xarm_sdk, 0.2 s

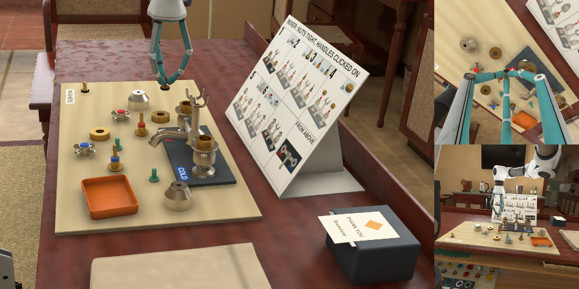R 624 -145 140, 0 0 -100, 17 -98 0, 6, tips 0 -10 199, 7 4 199, -9 5 199. Base. Camera 298 -1375 626, 31 83 -45, 94 -33 6
arm.set_servo_cartesian([624.4, -145.4, 140.5, -179.9, 0.1, 10.0])
arm.set_gripper_position(29)
arm.move_thumb(0.0, -10.0, 199.1)
arm.move_index(7.3, 4.2, 199.5)
arm.move_middle(-8.5, 4.7, 199.4)
base.move(0.0, 0.0, 0.0)

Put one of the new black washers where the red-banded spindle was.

arm.set_servo_cartesian([654.0, -186.4, 141.8, -180.1, -0.1, 10.0])
arm.set_gripper_position(0)
arm.move_thumb(0.0, -5.3, 197.6)
arm.move_index(0.3, 0.6, 197.2)
arm.move_middle(-2.0, 1.1, 197.0)
base.move(-0.2, 0.0, 0.0)
